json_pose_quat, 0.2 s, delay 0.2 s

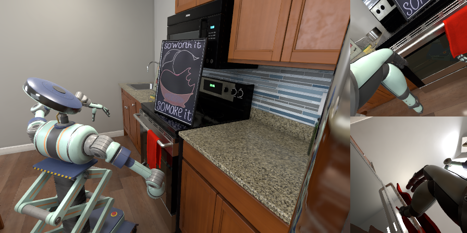R 480 -288 547, 78 3 62, -5 100 1, 47, tips 15 16 124, 21 78 126, 4 78 125, -12 78 122. L 457 108 895, 13 -11 -99, -76 63 -17, 96, tips 15 12 123, 21 -106 124, 4 -106 125, -13 -107 122. Camera -691 -866 1388, 90 29 -32, 32 -95 3
{"right": {"position": [0.480, -0.288, 0.547], "rotation": [0.900, -0.008, 0.435, 0.023], "gripper": 0.047, "thumb": [0.015, 0.016, 0.124], "index": [0.021, 0.078, 0.126], "middle": [0.004, 0.078, 0.125], "ring": [-0.012, 0.078, 0.122]}, "left": {"position": [0.457, 0.108, 0.895], "rotation": [0.036, -0.423, 0.902, -0.077], "gripper": 0.096, "thumb": [0.015, 0.012, 0.123], "index": [0.021, -0.106, 0.124], "middle": [0.004, -0.106, 0.125], "ring": [-0.013, -0.107, 0.122]}}

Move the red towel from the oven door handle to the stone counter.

{"right": {"position": [0.480, -0.287, 0.550], "rotation": [0.902, -0.009, 0.432, 0.022], "gripper": 0.040, "thumb": [0.015, 0.020, 0.124], "index": [0.021, 0.073, 0.126], "middle": [0.004, 0.074, 0.125], "ring": [-0.012, 0.074, 0.122]}}
